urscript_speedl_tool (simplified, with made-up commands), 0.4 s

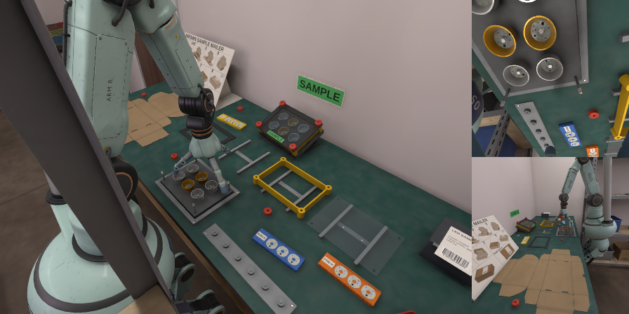R -106 598 618, 5 100 -8, 100 -5 -3, 142, tips 0 -108 128, 95 55 129, -95 55 129. Base. Camera 694, -2 65 76, 100 4 0

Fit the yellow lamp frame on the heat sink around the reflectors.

speedl(in_tool([0.013, 0.108, 0.003, 0.03, 0.01, 0.35]), a=5)
rq_move(0)
set_thumb([0.000, 0.024, 0.018])
set_index([-0.026, -0.016, 0.020])
set_middle([0.027, -0.018, 0.020])
set_base([0.000, 0.000, 0.000])
